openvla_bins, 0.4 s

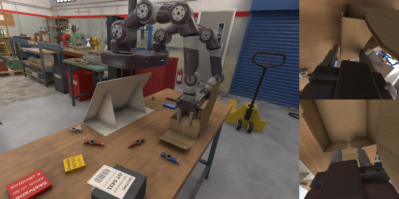R 177 111 803, -8 93 36, 84 25 -48, 50. L 302 40 1020, -61 80 2, -42 -30 -86, 68. Base. Camera 463, 7 -93 -36

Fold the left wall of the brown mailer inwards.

128 128 128 128 128 128 137 109 128 113 170 142 128 161 128 128 128
